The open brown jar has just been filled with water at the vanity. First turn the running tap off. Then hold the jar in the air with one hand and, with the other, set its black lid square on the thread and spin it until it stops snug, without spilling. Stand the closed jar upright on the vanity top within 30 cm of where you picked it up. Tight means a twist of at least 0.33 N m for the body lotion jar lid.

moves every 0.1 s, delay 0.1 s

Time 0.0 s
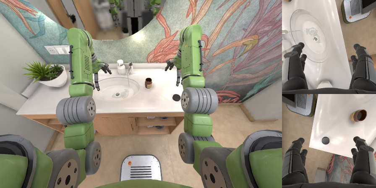C554 R556614372497600501466498594126t518426647i518574647m482574647r482426647e554578298 L438614363505600502468504405126t518574647i518426647m482426647r482574647e445580290

R500499498 L500499498
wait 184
R503500500501497497500t500503500i500497500m500497500r500503500 L499500500501502503500t500497500i500504500m500504500r500496500
R507501500502494493500t500509500i500491500m500491500r500509500e497506501 L497500502501504507500t500491500i500509500m500509500r500491500
R512502501502490487500t500512500i500488500m500488500r500512500 L495499506501507513500t500488500i500512500m500512500r500488500
R516503502503485482500t500510500i500489500m500489500r500511500 L493499509502510519500t500490500i500511500m500511500r500489500
R519503504503482477500t500507500i500489500m500489500r500511500 L491498511503512523500t500493500i500504500m500504500r500496500
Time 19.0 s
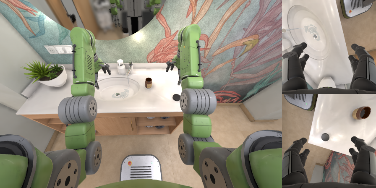C554 R560614372507600503457500590114t518435647i518565647m482565647r482435647e552579298 L437614365495600503462501407114t518565647i518435647m482435647r482565647e447580291

R522503504502480474500t500505500i500490500m500490500r500510500 L491498511502514526500t500496500i500504500m500504500r500496500
R522502504501479473500t500505500i500496500m500496500r500504500 L491496512502514527500t500498501i500512501m500512501r500488501
R521501504501478473500t500506500i500496500m500496500r500504500 L491494513502514527500t500504500i500501500m500501500r500499500
R520499505500478473500t500499500i500495500m500495500r500505500 L492493513502515527500t500499499i500499499m500499499r500501499
R518497505500479473500t500510501i500478499m500478499r500522499 L494492514501515527500t500489500i500513500m500513500r500487500
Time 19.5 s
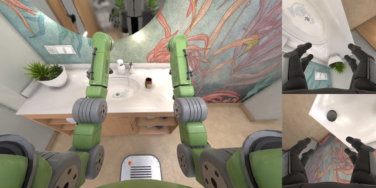C554 R572615376547587517432523569092t518445647i518553647m482553647r482447647e547588292 L430612372453587513444482419097t518559647i518446647m482446647r482554647e455586292

R516496506500479473500t500501500i500499500m500499500r500501500 L495490515502515527500t500498500i500499500m500499500r500501500
R516496506499480473500t500508500i500494500m500494500r500506500 L496489515502515527500
R514494506499480473500t500499499i500510500m500510500r500490500 L498488515502514527500t500505499i500492499m500492499r500508499
R512493506499480473500t500499499 L500487516502514527500i500496499m500496499
R510493507498480473500 L503486516502515527500
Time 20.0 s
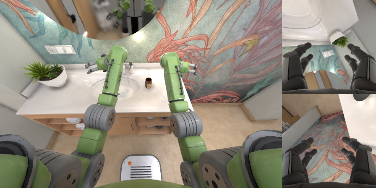C554 R582612380572557539431560540077t518452647i518544647m482544647r482456647e545600282 L427606381423555532440454435097t518557647i518444647m482444647r482556647e461596289

R508493507497481472500 L504486517502515526500
R505494507497481471500 L506486518502515526500
R503494508497482471500 L508486519501515527500
R501495509496482472500 L511486519501515527500
R499495509495483472500 L513486520500514527500
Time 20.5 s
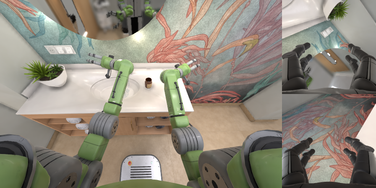C553 R586608386574521564461591515086t518449646i518550647m482550647r482449647e547610270 L430597393418514555453428449099t518558646i518443647m482443647r482557646e462605285

R497496509494483471500 L516487520499514526500
R495498509494483471500 L518489521499514526500
R493501508493484471500 L519490521498514526500
R491502508492485471500 L521491521497514526500
R490504508492485472500 L523493521496513527500
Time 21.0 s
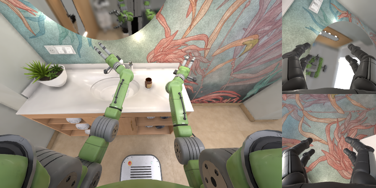C553 R583606392555496583511599498086t518449646i518551647m482551647r482449647e550616263 L440589405437480575481411460099t518558646i518443647m482443647r482557646e461612283

R488506508491484472500 L524495521495513527500
R487509507491484472500 L525498521494512526500
R487511506491485471500e504502499 L526500521493512526500e497501504
R488515505490485471500 L527503521492512526500e496502508
R488515505490484472500 L527505520492512526500
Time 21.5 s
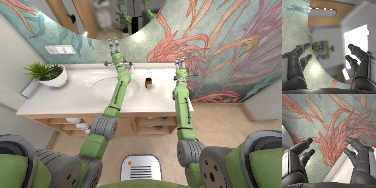C553 R576611397525490596561579492086t518449646i518551647m482551647r482449647e552616260 L455587417470465589519407470099t518558646i518443647m482443647r482557646e460614286

R487518503489484473500 L527507519492511526500
R488522501488484473500e505492506 L527510518491511526500e498499507
R489524500488484473500 L526512517490511526500e497496513
R491525498487484474500 L524515517489510526500
R493525497487484474500 L522516515488509526500
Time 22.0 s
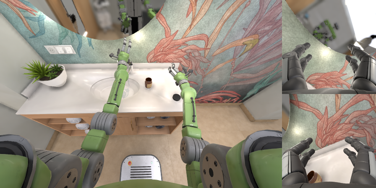C554 R569622399495506600593537503086t518449646i518551647m482551647r482449647e554611262 L472593428504474596556421476099t518558646i518443647m482443647r482557646e458613291

R495528495486483474500 L521518513487508526500
R496528493486483475500 L519519512487508525500
R498528492485483476500 L517520511486507525500
R500529490484482476500 L514521510485506525500
R503528489484481476500 L513521508484506525500
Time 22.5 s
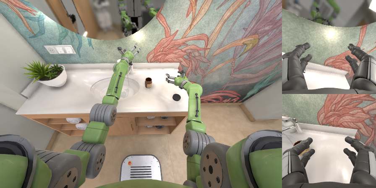C554 R566638397475538589596495529086t518449646i518551647m482551647r482449647e558608267 L484605436524504597585451481099t518558646i518443647m482443647r482557646e459604299

R505527488483481477500 L510521506484505525500
R505526486483481478500 L507520505483504524500
R507525485482481479500 L505518504484503522500
R509524484481480479500 L503514502485503519500
R510520483481480480500 L502510501489502514500
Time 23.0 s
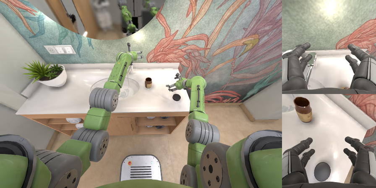C554 R569655389472574562571473565086t518449646i518551647m482551647r482449647e561603277 L489617440521543588598487482099t518558646i518443647m482443647r482557646e463588308

R511519482481480480500 L500505500493501509500
R512517482480480481500 L499503498496500504500
R513516482480480482500
R512513484481481484500
R511510485483484486500e500496518 Le500527502
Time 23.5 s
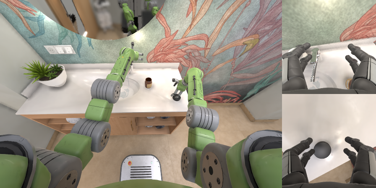C554 R576666379487597522531483593086t518449646i518551647m482551647r482449647e563598291 L489621441515556582598500481099t518558646i518443647m482443647r482557646e465582313

R508506489487488490500
R504504493491492494500
R501501496
hold
hold
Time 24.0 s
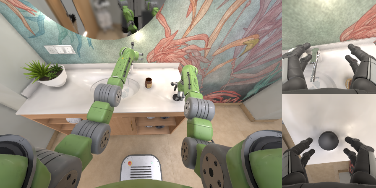C554 R580670374500600500511500599086t518449646i518551647m482551647r482449647e563597298 L490621440516556581598500481099t518558646i518443647m482443647r482557646e465589313

hold
hold
hold
L499499498
R499499498 L498498497
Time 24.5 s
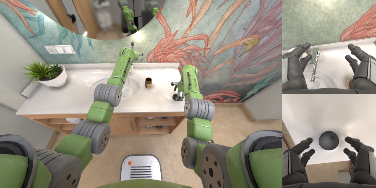C554 R580670374500600500511500599086t518449646i518551647m482551647r482449647e563597299 L490621441516556582598500481099t518558646i518443647m482443647r482557646e465589313

hold
hold
hold
R499499498
hold
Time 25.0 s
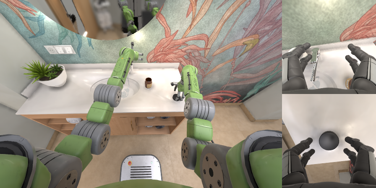C554 R580670374500600500511500599086t518449646i518551647m482551647r482449647e563597298 L489621440516556582598500481099t518558646i518443647m482443647r482557646e465589313

hold
hold
hold
hold
hold
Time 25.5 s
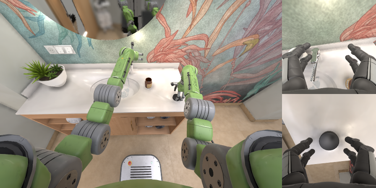C554 R580670374500600500511500599086t518449646i518551647m482551647r482449647e563597298 L489621440516556582598500481099t518558646i518443647m482443647r482557646e465589313

hold
hold
R499499499500498500500e500504503 L499503501e500497502
R499499499500495500500 L499507503
R499499499500492500500 L499514504
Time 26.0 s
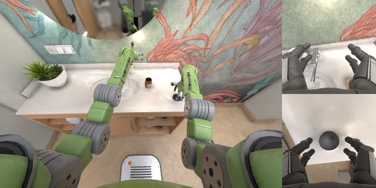C554 R580670374500600500510500600086t518449646i518551647m482551647r482449647e563597298 L489621441516556582598500481099t518558646i518443647m482443647r482557646e465589313

R499498499500489500500 L499517504
R499499498500486500500 L498520499
R499499498500483499500 L498518493
R499499499500483499500 L499516488
R499498499500483500500 L499516485
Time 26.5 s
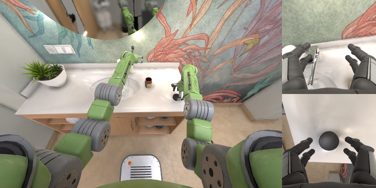C554 R580669373500600500487500599086t518449646i518551647m482551647r482449647e563598298 L489630442516556582598500481099t518558646i518443647m482443647r482557646e465591314

R499499499500484500500 L499515487
R499499498500487500500 L500514489
R499499499500491500500 L500512491
R499499499500494500500 L499510493
L499507495
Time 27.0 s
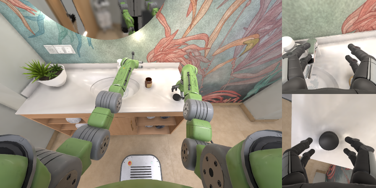C554 R580669374500600500462500592086t518449646i518551647m482551647r482449647e563599298 L489638437516556582598500481099t518558646i518443647m482442646r482557646e464598309

L499503496
hold
L499502498
hold
hold
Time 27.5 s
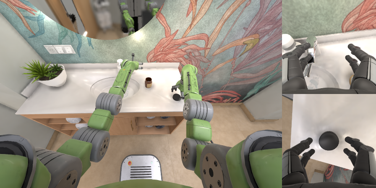C554 R580669374500600500460500591086t518449646i518551647m482551647r482449647e562599299 L489639436515555582598500481099t518558646i518443647m482442646r482557646e464600308

Lm500501501
hold
hold
hold
hold
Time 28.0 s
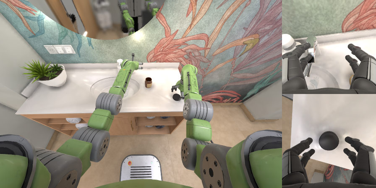C554 R580669374500600500460500592086t518449646i518551647m482551647r482449647e562599299 L489639436515555582598501481099t518558646i518443647m482442647r482557646e464599308

Lm500502500
hold
hold
hold
hold
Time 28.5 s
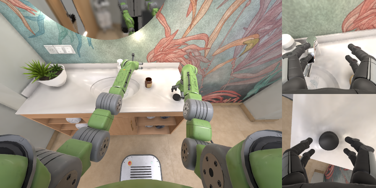C554 R580669374500600500460500592086t518449646i518551647m482551647r482449647e563599299 L489639436515555582598501481099t518558646i518443647m482442647r482557646e464599308

hold
hold
R499502499t500505500i500499500m500499500r500501500 L499500495
R500505499t500508500i500496500m500496500r500504500e501505503 L499498492499501499500
R500509499e501512503 L499497487500502499500e499501498
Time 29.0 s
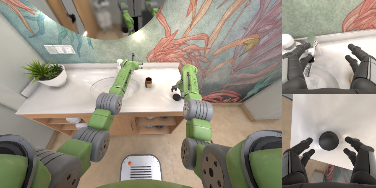C554 R580670374500600500460500592085t518450646i518551647m482551647r482449647e562599299 L489639435515556582598501481099t518558646i518443647m482443647r482557646e464600308

R500512499t500502500i500496500m500496500r500504500e500508502 L500497482501502499500e497510485
R500513498i500496500m500496500r500504500e501514503 L502499478502503498500m500499500e498508491
R500511498i500496500m500496500r500504500 L505504476503504498500m500499500
R499508498t500501500i500496500m500496500r500504500 L507507476504505498500
R499504499t500504500i500495500m500495500r500505500 L509511476504506498500
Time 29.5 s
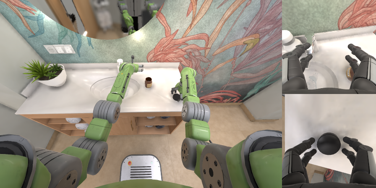C554 R580676374500600499460501592073t518455647i518545647m482545647r482455647e563605299 L491639426520554582597499476099t518558646i518443647m482443647r482557646e463604298

R499502499t500505500i500495500m500495500r500505500 L509511477504506498500
Rt500505500i500495500m500495500r500505500 L508511477504506497500
Rt500505500i500495500m500495500r500505500 L508511477504506497500
Rt500505500i500495500m500495500r500505500 L508511477504505498500
Rt500505500i500495500m500495500r500505500 L509511476505505498500
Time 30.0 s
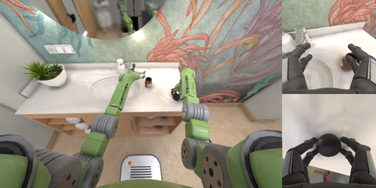C554 R580677374500600500460500592060t518462647i518538647m482538647r482462647e563606299 L496645414531547583594497466099t518558646i518443647m482443647r482557646e460614286

Rt500501500i500499500m500499500r500501500 L509511476505506498500
Rt500512498i500481496m500481496r500518496 L509511477505506498500
R499498499t500524493i500464488m500464488r500536488 L509511477505505497500
R499494499t500533488i500454480m500454480r500546480 L509512477505505497500
R500488499m500456482 L509512477505505498500
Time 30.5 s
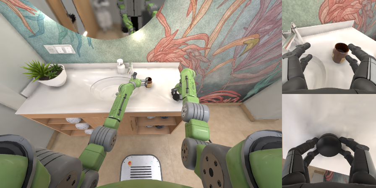C554 R580677374500600500460500592053t519465646i518534646m482534646r482465646e563606299 L501651402541538583590497457099t518558646i518443647m482443647r482557646e459622274

R500477499m500457482 L509513479505505498500
R499465499r500544482 L508514483506505498500
R499455499 L507517490506505498500
R499451499 L505520496505505497500
R499452499e501486505 L503520502505504497500e500510504
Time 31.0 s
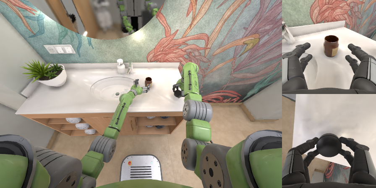C553 R580663374500600500460500592052t519467646i518534646m482533646r482466646e563600299 L506659393549529582586499449099t518558646i518443647m482443647r482557646e457631267

R499457499 L503519504505503498500
R500467499 L502515503504502499500
R500478499 L501507501
R500490498 L500503499501501500500
hold
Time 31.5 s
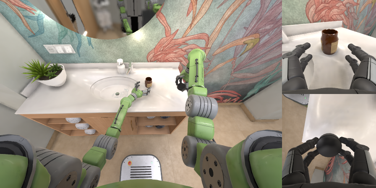C554 R580643374500600500460500592052t519467646i518534646m482533646r482466646e563591299 L508667394554521581583500445099t518558646i518443647m482443647r482557646e457637269

L499499499
hold
hold
hold
L502500502t500494500i500505500m500504500r500495500e502493506
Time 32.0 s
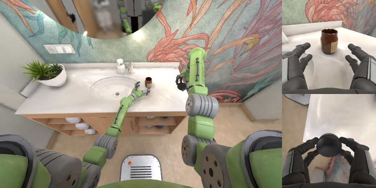C554 R581642374500600500460500592052t519467646i518534646m482533646r482466646e563591300 L508668394555521581583500444099t518558646i518443647m482443647r482557646e457637270

R499499499500498500500 L504501505
R499499499500490500500 L508502511i500505500m500504500r500495500
R499500499500480500500 L511505516i500505500m500504500r500494500
R499499499500468500500 L514504520t500499500i500505500m500504500r500494500
R499499499500459500500 L514505521t500498500i500505500m500505500r500494500
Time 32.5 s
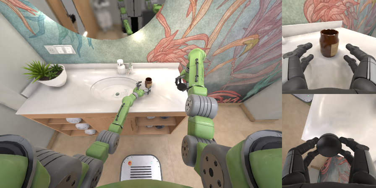C553 R580644374500600500446500584052t519467646i518534646m482533646r482466646e563592300 L512670400555521581583500444088t518552646i518448646m482447647r482551646e460636276

R499499498500454500500 L512504518t500497500i500505500m500505500r500494500
R499499498500453500500 L510502514t500496500i500505500m500505500r500495500
R500499498500453500500 L506501508t500496500i500505500m500505500r500495500
R499498498500454500500 L503500504t500496500i500505500m500505500r500495500
R499498498499454500500e501512506 Lt500496500i500505500m500505500r500495500e502497505
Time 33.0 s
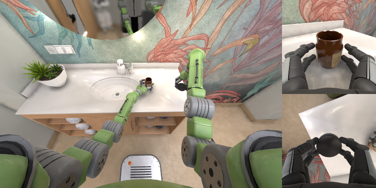C554 R580644374500600500402500517052t519467646i518534646m482533646r482466646e563597300 L518672408555521581583500444076t518548646i518456646m482454647r482543646e464633287

R499499499499454500500 Lt500496500i500505500m500505500r500495500
R499499499500454500500 Lt500495500i500505500m500505500r500495500
R499499498500455500500 Lt500495500i500505500m500505500r500495500
R499499498500463500500 Lt500495500i500500501m500505500r500501500
R499499499500473500500 Lt500495500i500499500m500500499r500501500
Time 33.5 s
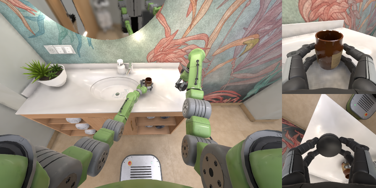C554 R580643374500600500422500437052t519467646i518534646m482533646r482466646e563602301 L518673409555521581583500444064t518541646i518461647m482461647r482538646e464632288

R499499499500486500500e500497502 Lt500495500m500499500
Lt500489499i500518497m500517497r500482497
Lt500477495i500536490m500537490r500465490
R499499498500500500500 Lt500468489i500549481m500549480r500454481
R499499498i501455481m501457482r501544482 Li500546482m500547481r500454482
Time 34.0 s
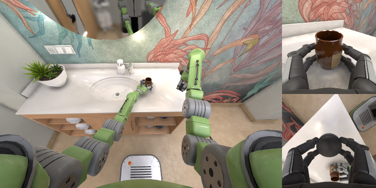C554 R580644374500600500441500420052t519467646i518534646m482533646r482466646e563602302 L518673409555521581583500444058t518537647i518462646m482463646r482536646e464632288

Ri501455481m501457482r501544482
Ri501455481m501457482r501544482
Ri501455481m501457482r501544482
Ri501455481m501457482r501544482 L499497498
Ri501455481m501457482r501544482
